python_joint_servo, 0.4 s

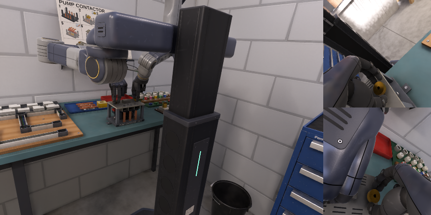R joints 15 107 -95 131 73 -101 133, 334 -68 121, 0 0 -100, 95 -32 0, 30, tips 15 24 124, 24 69 125, 7 70 125, -10 40 66, -21 39 59. L joints 16 94 -92 88 127 -106 -115, 333 59 122, 0 0 -100, 98 -19 0, 31, tips 15 -24 124, 24 -70 125, 6 -70 125, -10 -41 66, -21 -39 59. Torso joints 538. Base. Camera -473 450 390, 71 -63 -31, -63 -77 9
right.servo_j([0.265, 1.861, -1.652, 2.279, 1.269, -1.768, 2.322])
right.gripper.move(0.030)
right.move_thumb(0.015, 0.024, 0.124)
right.move_index(0.024, 0.069, 0.125)
right.move_middle(0.007, 0.070, 0.125)
right.move_ring(-0.010, 0.040, 0.066)
right.move_little(-0.021, 0.039, 0.059)
left.servo_j([0.284, 1.647, -1.606, 1.533, 2.220, -1.844, -2.012])
left.gripper.move(0.031)
left.move_thumb(0.015, -0.024, 0.124)
left.move_index(0.024, -0.070, 0.125)
left.move_middle(0.006, -0.070, 0.125)
left.move_ring(-0.010, -0.041, 0.066)
left.move_little(-0.021, -0.039, 0.059)
torso.move(0.538)
base.move(0.000, 0.000, 0.000)

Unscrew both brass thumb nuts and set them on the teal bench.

right.servo_j([0.232, 1.864, -1.669, 2.257, 1.293, -1.785, 2.371])
right.move_thumb(0.015, 0.025, 0.125)
left.servo_j([0.266, 1.652, -1.620, 1.523, 2.217, -1.852, -2.049])
left.gripper.move(0.030)
left.move_index(0.024, -0.069, 0.125)
left.move_middle(0.006, -0.069, 0.125)
left.move_ring(-0.010, -0.041, 0.065)
